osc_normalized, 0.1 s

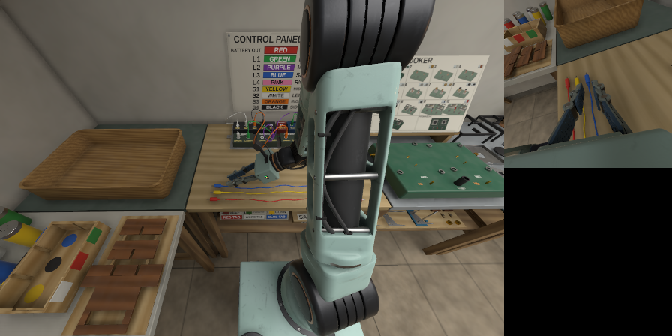R 378 205 51, 5 82 -57, 100 -6 1, 21. Base. Camera -2 134 565, 65 0 -76, -1 -100 0

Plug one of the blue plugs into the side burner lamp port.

[-0.001, -0.004, -0.002, 0.000, 0.000, 0.000, 0.70, 0.000, 0.000, 0.000]
